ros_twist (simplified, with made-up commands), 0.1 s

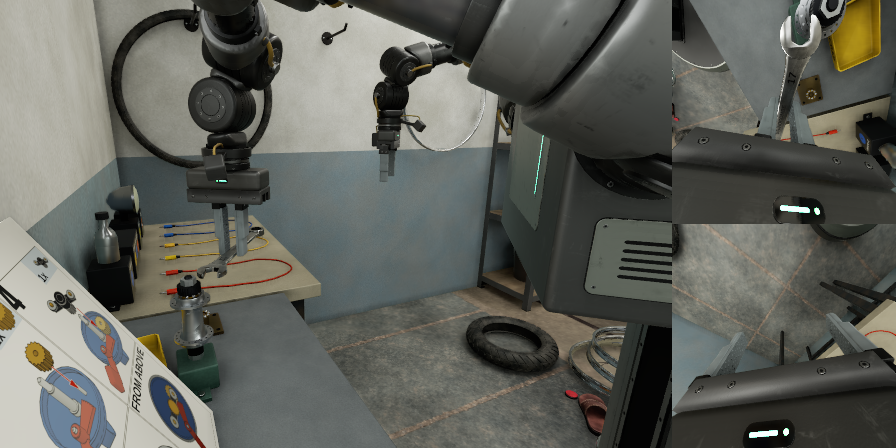R 396 -495 1008, 0 0 -100, 0 100 0, 110. L 542 67 960, 0 0 -100, 99 16 0, 17. Camera 231 547 1146, 28 -92 -26, -96 -29 1

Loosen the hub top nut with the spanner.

right_twist: {linear: {x: 0.000, y: 0.000, z: 0.000}, angular: {x: 0.00, y: 0.00, z: 0.00}}
right_gripper: {position: 0.110}
left_twist: {linear: {x: -0.003, y: 0.006, z: 0.003}, angular: {x: 0.01, y: -0.01, z: -0.59}}
left_gripper: {position: 0.000}
